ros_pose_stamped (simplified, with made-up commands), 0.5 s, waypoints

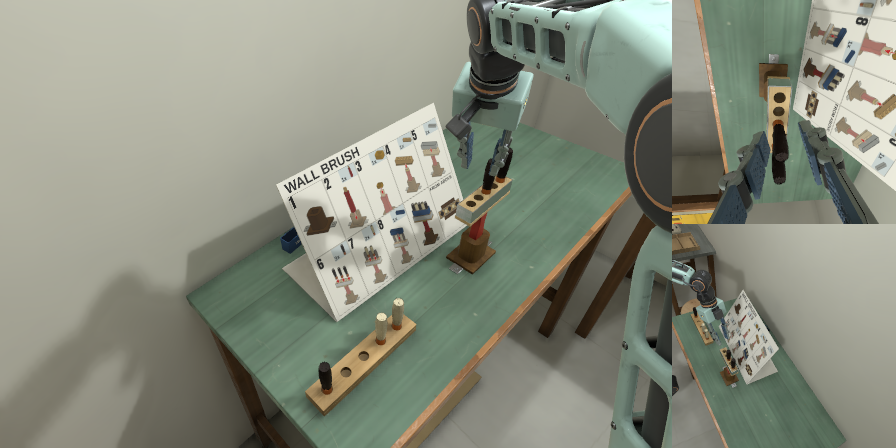R 446 -373 294, 12 -31 -94, 95 32 1, 37. Base. Camera 139 224 751, 56 -47 -69, -68 -73 -5
pose: {position: {x: 0.4463, y: -0.3729, z: 0.2937}, orientation: {x: 0.575, y: 0.800, z: -0.094, w: 0.142}}
gripper: {position: 0.0365}
base: {forward: 0.0000, left: 0.0000, turn_left: 0.000}

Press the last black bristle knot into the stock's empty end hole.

pose: {position: {x: 0.4643, y: -0.1970, z: 0.2145}, orientation: {x: 0.522, y: 0.837, z: -0.081, w: 0.142}}
base: {forward: 0.0000, left: -0.0001, turn_left: 0.000}
